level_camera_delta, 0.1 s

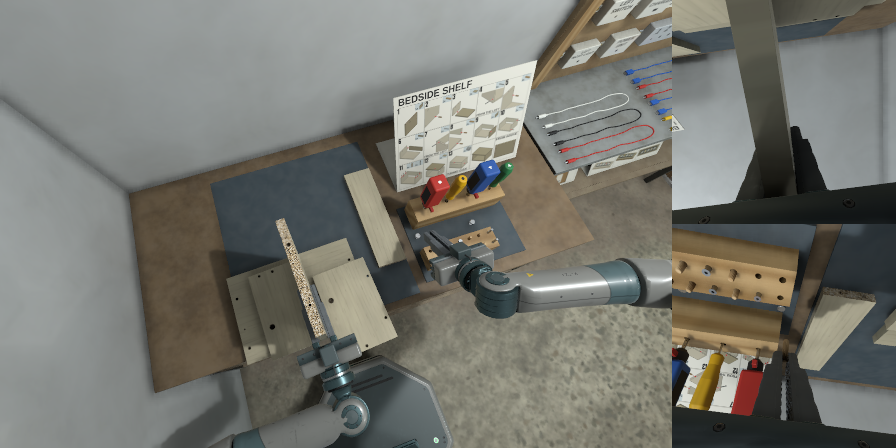R 247 819 268, -22 70 67, -95 0 -32, 6. L -62 762 116, -36 -1 93, -93 0 -36, 18. Base. Camera 1810, 0 94 35, 100 0 0

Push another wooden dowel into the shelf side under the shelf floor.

R500500501500500500494 L513501493500500499482 B509508500
